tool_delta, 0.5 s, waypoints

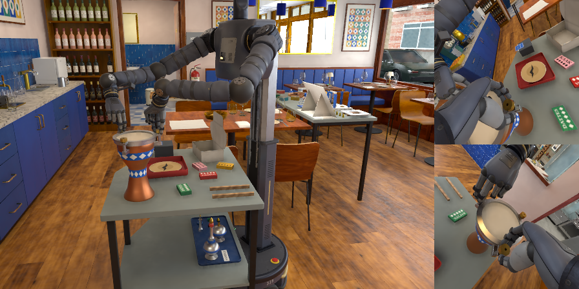R -426 370 1431, 0 100 0, 49 0 -87, 21, tips 15 28 124, 23 64 125, 6 64 125, -10 42 60, -21 41 54. L -252 371 1395, 0 100 -1, 53 -1 -85, 29, tips 16 -25 124, 23 -69 125, 6 -69 125, -10 -40 60, -21 -39 54. Base. Camera 666, 0 30 95, 100 0 0

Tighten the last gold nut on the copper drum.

R500500500500500500484t501513497i499493498m500494498r500501497l500501497 L502499499501501386501t500500500i500499500m500499500r500500504l500500504 B500500500
